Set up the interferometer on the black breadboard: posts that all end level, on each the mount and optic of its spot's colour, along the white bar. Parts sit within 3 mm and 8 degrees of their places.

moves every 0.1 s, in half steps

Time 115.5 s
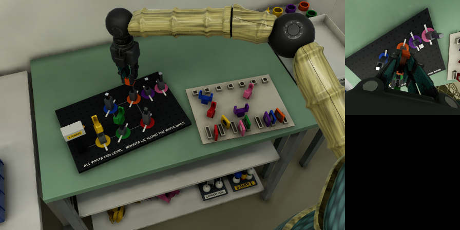C554 R458725452500600500595500468016e575656423

R506500503
hold
hold
hold
hold
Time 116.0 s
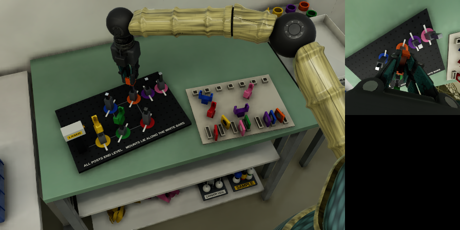C554 R459725452500600500595500468016e575656423

R502506500
R500510500
R500512500
R500512500
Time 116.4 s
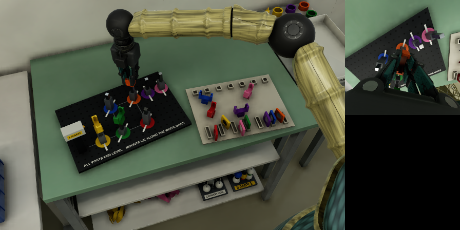C554 R458727452500600500595500468016e575656424

R502510500
R502510500
R502510500
R502512502
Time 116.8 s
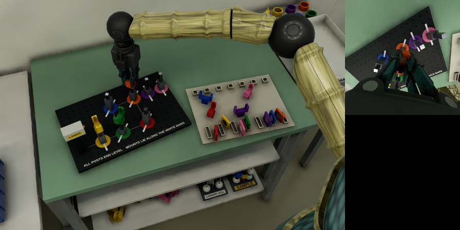C554 R458728452500600500595500468016e575657424

R502512502
R502512500
R502508500
hold
hold
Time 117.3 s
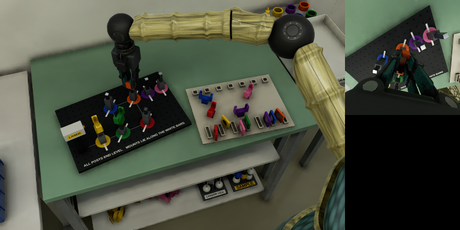C554 R458730452500600500595500468016e575658424

R502504502498500500510
hold
hold
hold
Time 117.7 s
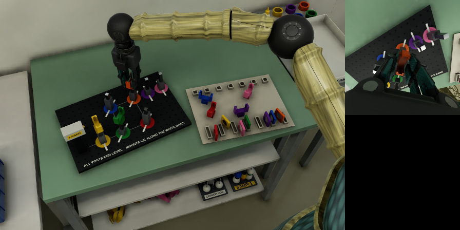C554 R458730452500600499595500468027e575658424

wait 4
R500502500
hold
R500504500
hold
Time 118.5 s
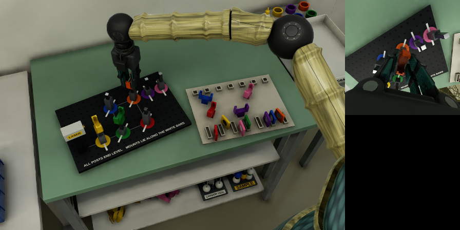C554 R458730452500600499595500468027e575658424

hold
R502492500
R502480500
R502464500
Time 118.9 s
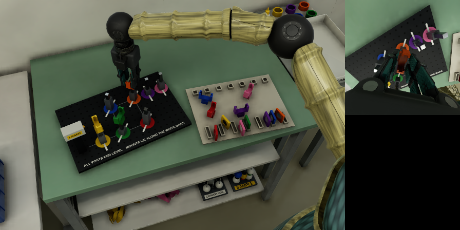C554 R458728452500600499595500468027e575657424

R502454500
R506460501
R514476497500502500503
R535492494
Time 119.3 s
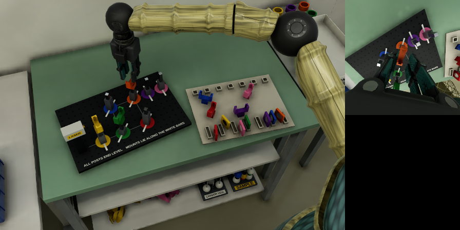C554 R459720451500600499595500468030e576654423

R558498488500502500500
R580500482500504500500
R597502476
R603502475498504500500
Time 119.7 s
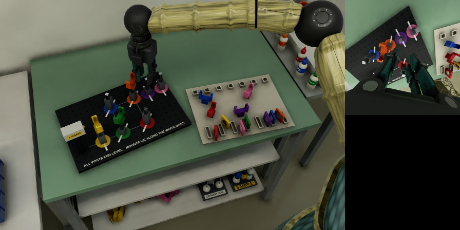C554 R475720448500600500594500466030e593647426

R605504475498504500500
R603512477498504500500
R601524476498504500500
R597538478498504500500
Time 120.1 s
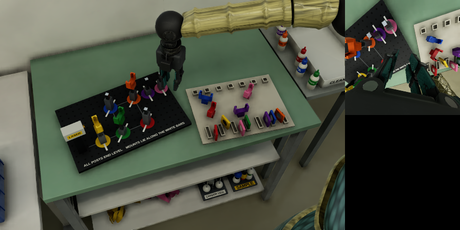C554 R497722442499600500593501463030e616643427

R593548478498504498500
R591556477
R587556479500504500500e580516506
R582554481500504500500
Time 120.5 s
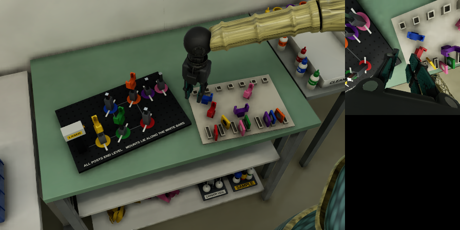C554 R517732438499600500592501460030e634645428

R578552482
R556540488498502498500
R533528491
R515514495
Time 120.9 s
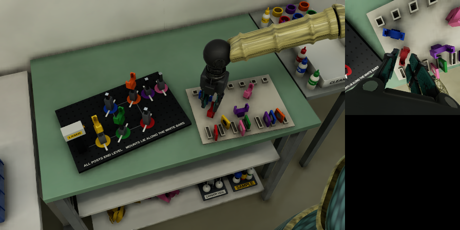C554 R530741435499600500591501459030e645648429

hold
R500502502
hold
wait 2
R498504502
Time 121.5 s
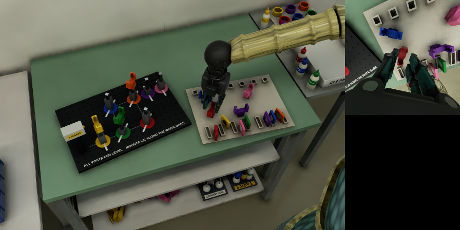C554 R530741434500600500591500459030e645648429

R498504504
hold
hold
hold
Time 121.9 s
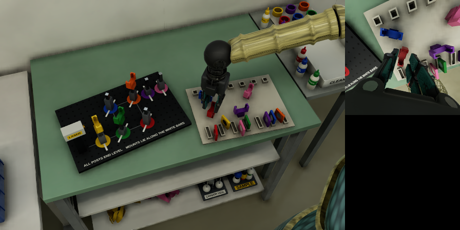C554 R530741435500600500591500459030e645648429

R500514500
R498524502
R498530502
R500530502
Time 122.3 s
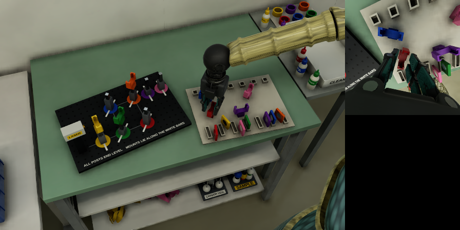C554 R530746434500600500591500459030e644649430

R500528500
R500526500
R500520502
R500512502
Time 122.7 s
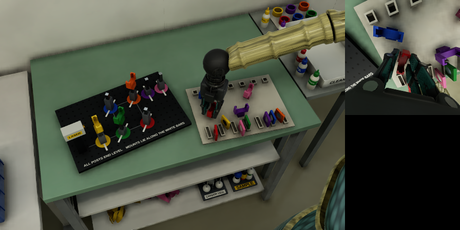C554 R530750435500600500591500459030e643651431

hold
hold
R500504502502500500483
hold
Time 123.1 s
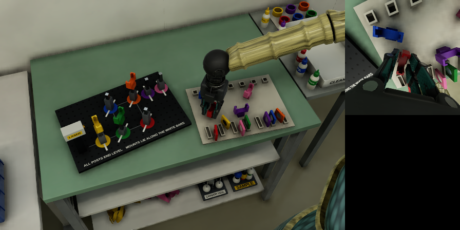C554 R530750435500600500591500459023e643651431

hold
hold
hold
R500502500498500500495
hold
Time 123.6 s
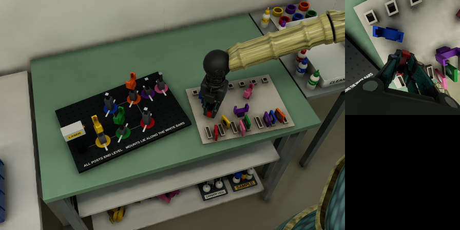C554 R530750434500600500591500459016e643651431

hold
R494492501
R486478501
R464458496500498500500
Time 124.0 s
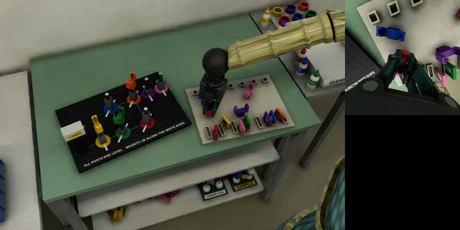C554 R529748434500600500591500459016e642650430

R443444492
R423438490502496500500e438476494
R411440489502496500500
R407442488500496500500
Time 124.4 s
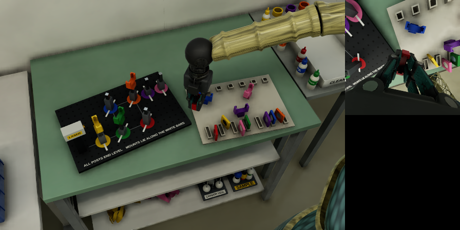C554 R513734432500600500592500461016e629644429

R405444488500494500500
R401454486500494502500
R399466485500496502500
R397482487500496502500
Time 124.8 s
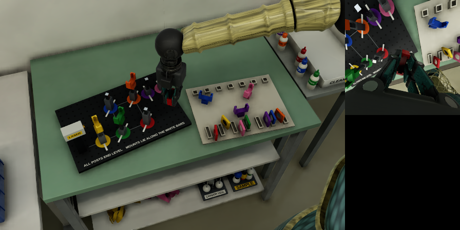C554 R492724428500600500594500465016e610641425

R399496485500494502500
R417506489
R441508492502498502500
R470512497502498502500
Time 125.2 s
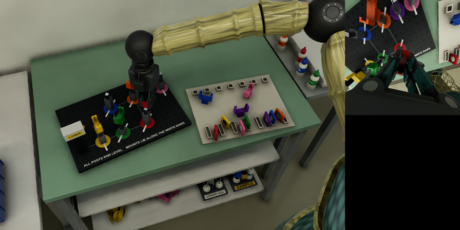C554 R473723425500600500595500468016e592643422

R490516499
R500514502
hold
hold
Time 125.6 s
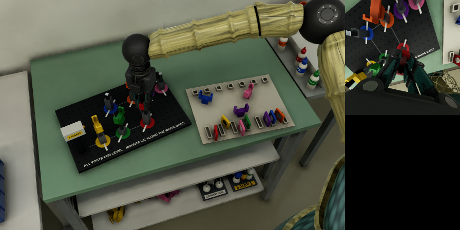C554 R472725425499600500595501468016e591644423

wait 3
R504500500
hold
R504502502
hold
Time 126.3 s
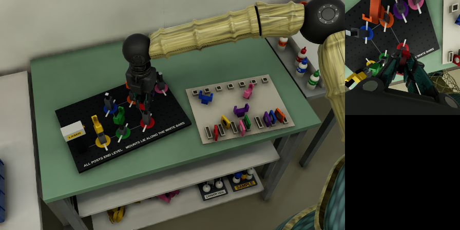C554 R472725425499600500595501468016e591643423

hold
R502502500
R502506500
R502510500500500502500
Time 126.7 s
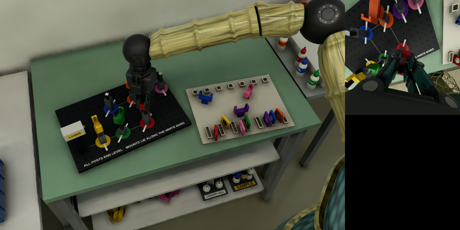C554 R472726425499600500595501468016e591643423

R502514502
R504514502
R502512502
R502512500
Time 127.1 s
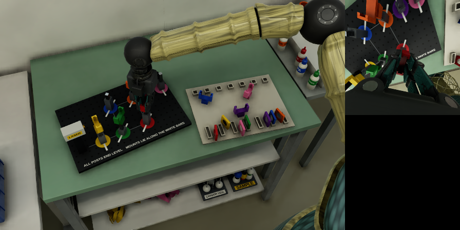C554 R472728425498600500595502468016e591644423

R502514500
R502512502
R502508502
hold
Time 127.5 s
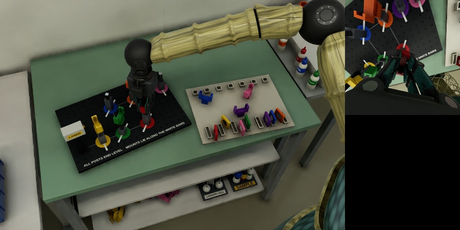C554 R472730425498600500595502468016e591645424

hold
R502504500500500500510
hold
hold
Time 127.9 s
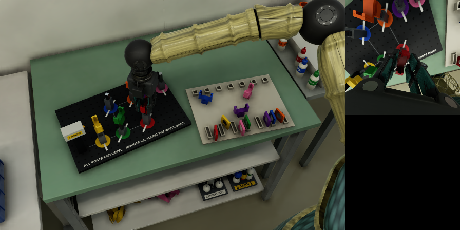C554 R472730425498600501595502468026e591645424

hold
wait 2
R502492502
R502480502
R502464500e507490495
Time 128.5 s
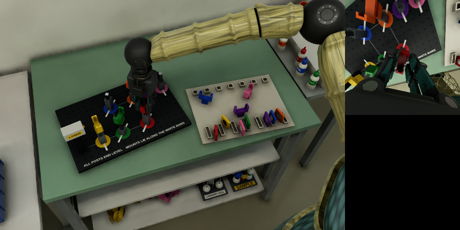C554 R472729425498600500595502468027e591644423

R502454500e507486493
R506460505e509486493
R515476506500502500503e514488497
R535492512500504500500e534492504
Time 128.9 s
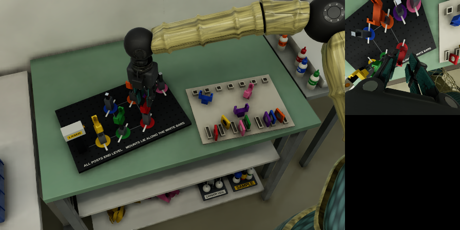C554 R474720425498600501595502468028e594642422

R558500520500504500500
R582502527500506500500
R597500532500508500500
R603500533500508500500
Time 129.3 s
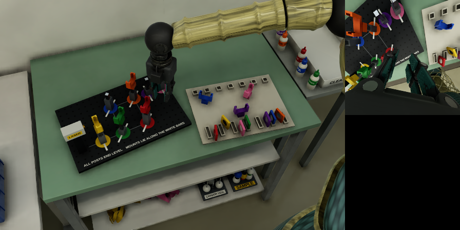C554 R490719431498600501593502463030e610640424

R603504533498508498500
R603504533498508498500
R603502535498508498500e596508504
R601502535500508498500e599510500
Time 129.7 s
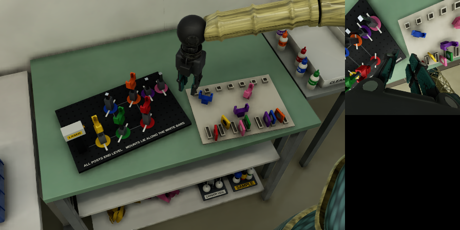C554 R512719438498600501591502458030e631640426

R603506535500508498500
R601514533498508498500
R597522532498508498500
R593538532500508498500
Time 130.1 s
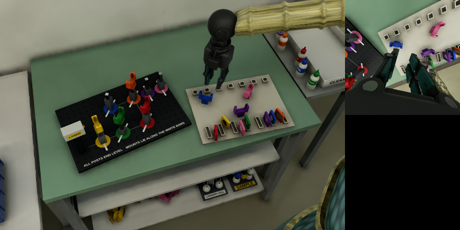C554 R534721445499600501588501452030e652644425

R591550530500506498500
R589556531500506498500e579542498
R587556529500506498500
R583556529498506498500
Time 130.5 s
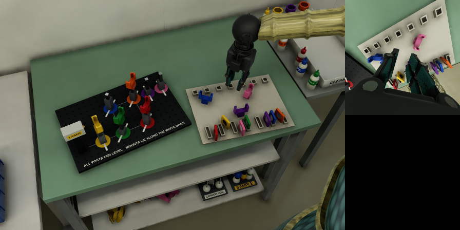C554 R554732452499600501585501448030e669652424

R574552526498506500500
R554542518500506500500
R535528512
R513512507
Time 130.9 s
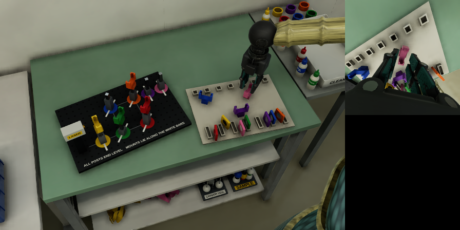C554 R566741456499600500583501445030e680658423

R502506504
hold
hold
R500502500
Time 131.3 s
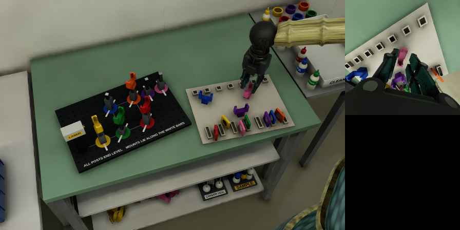C554 R567741456500600501583501445030e680658423

hold
R498504500
R496504500
hold
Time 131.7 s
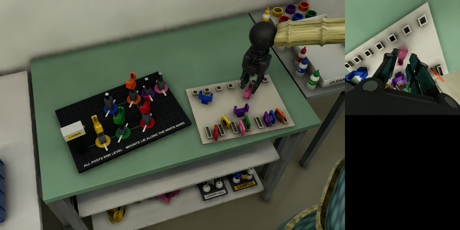C554 R567741456500600501583501445030e680658422

R498502502
hold
hold
R500514502
R500524502498500500500
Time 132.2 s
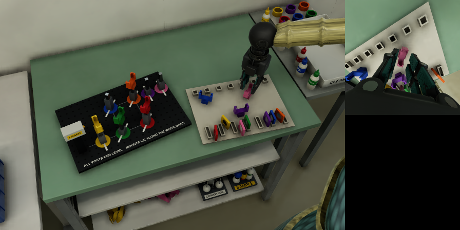C554 R566742456500600501584501445030e679658423

R500530502
R500530502
R498528502
R498524502
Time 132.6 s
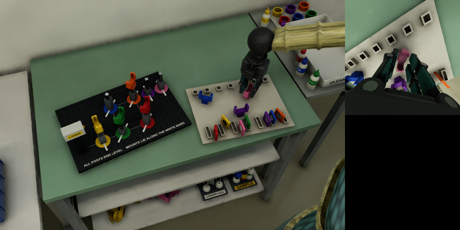C554 R566748456500600500583500445030e678660424

R498518502
R500512500
hold
hold
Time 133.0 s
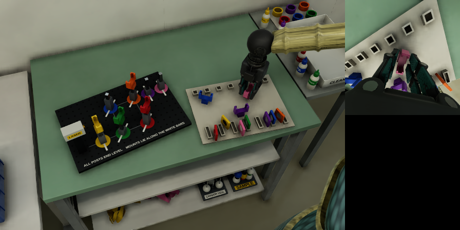C554 R566750456500600500583500445030e678661424

R500504502500500500483
hold
hold
hold
hold
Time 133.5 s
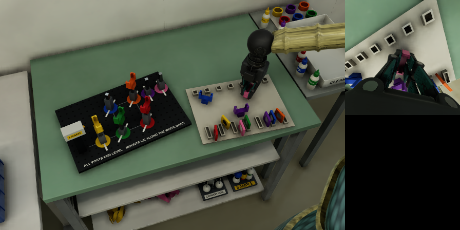C554 R566750456500600500583500445017e678661424

R498502502500500500495
hold
hold
hold
R498492502
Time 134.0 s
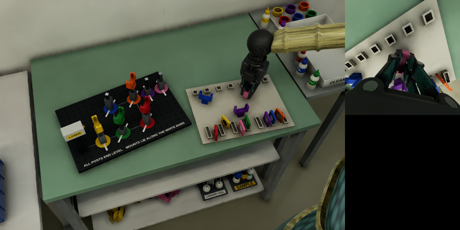C554 R566749456500600500583500445016e678661424

R492480501500496500500
R474460503500490500500
R451442507500482500500e463478506
R429436511500474500500
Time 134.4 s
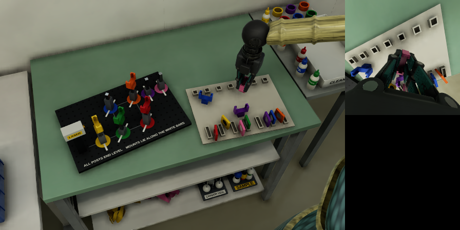C554 R559739457499600500589501454016e674657425

R414440513500470500500
R408442512500468500500
R408444512500466500500
R404450514500464500500
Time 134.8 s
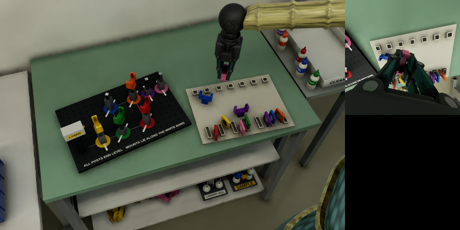C554 R539726459500600500597500477016e656651428

R400460514500464500500
R396476513500464502500
R396490515500462502500
R398500515502462502500e404516518
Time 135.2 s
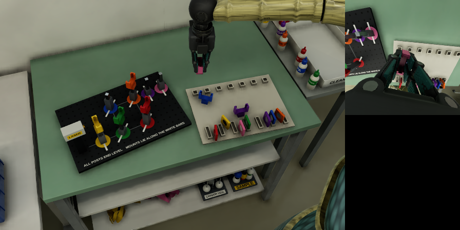C554 R517720462500600499600500505016e635649431

R396504515502462502500
R396506515502462500500
R398506513500462500500
R406510512500466502500
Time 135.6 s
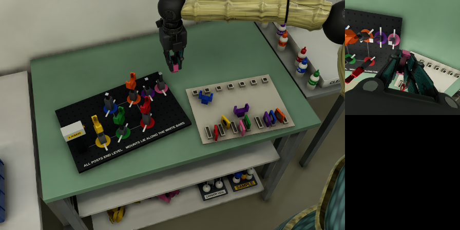C554 R494721464501600499594500533016e612654433

R422518512502472502500
R449522509502480502500
R473522505502490502500
R493514505502496500500
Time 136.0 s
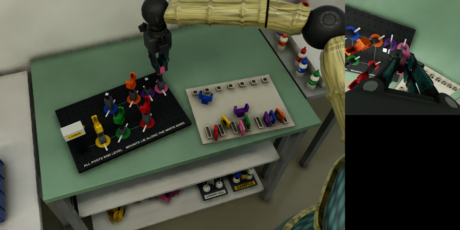C554 R484725465500600500589500545016e600658433

R502506504
hold
hold
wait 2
R504500502
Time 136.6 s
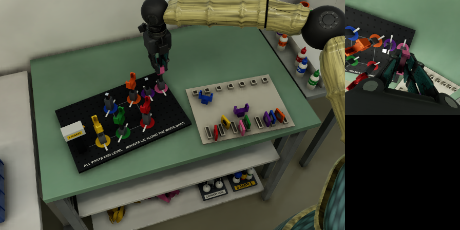C554 R484725465500600500589500545016e600658433

hold
R504502502
hold
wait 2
R502504502
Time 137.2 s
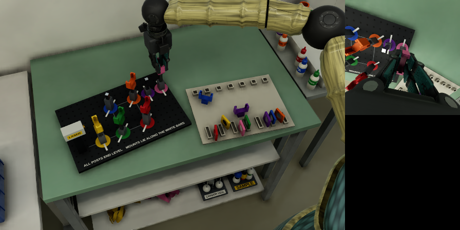C554 R484725466500600500589500545016e600658433

R502508500
R502512500
R502514500
R502514502
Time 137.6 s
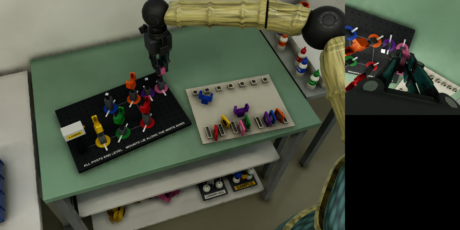C554 R484727465500600500589500545016e600659433

R502514502
R502514500
R502514500
R502510500
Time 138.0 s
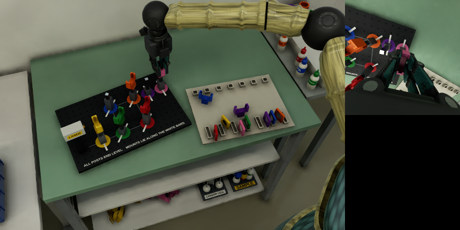C554 R484729466500600500589500545016e600660434

R502506500
hold
hold
R502504502500500500510
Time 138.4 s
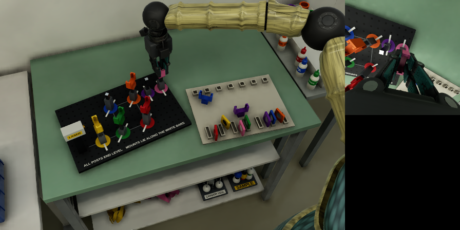C554 R484730466500600500589500545016e600660434

R502504502500500500509
hold
hold
R500502500
